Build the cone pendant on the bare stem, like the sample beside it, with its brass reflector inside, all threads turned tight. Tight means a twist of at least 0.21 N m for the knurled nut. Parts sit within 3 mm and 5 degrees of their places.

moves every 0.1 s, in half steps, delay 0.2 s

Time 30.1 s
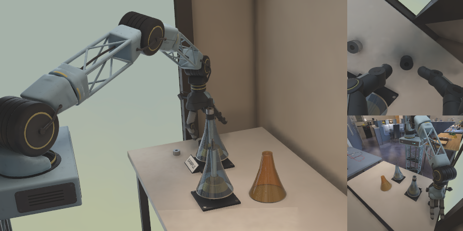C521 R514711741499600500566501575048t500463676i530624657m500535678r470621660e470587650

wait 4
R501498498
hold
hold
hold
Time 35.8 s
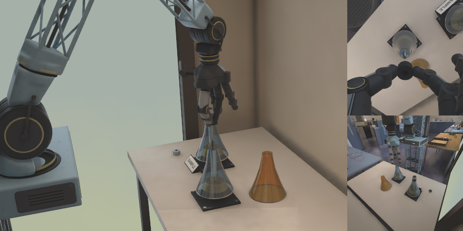C521 R520654634500600500549500587023t500476675i530595676m500522677r470608670e456510575

R498546499
R500534500
R498522499
R498514499500500500500
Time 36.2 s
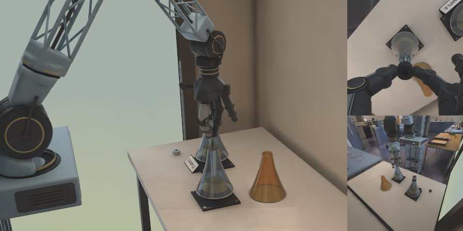C521 R520665634500600500549500587023t500476675i530595676m500522677r470608670e461514579

R500506500
hold
R500500500
hold
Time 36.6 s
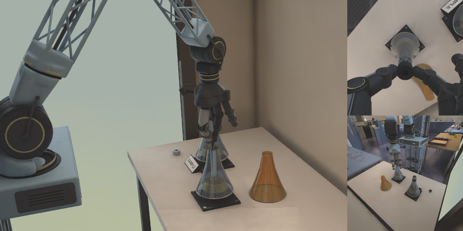C521 R520668634500600500549500587023t500476675i530595676m500522677r470608670e463515580

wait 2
R500516500
R500530500
R500534500
R500526500t500519493m500470487
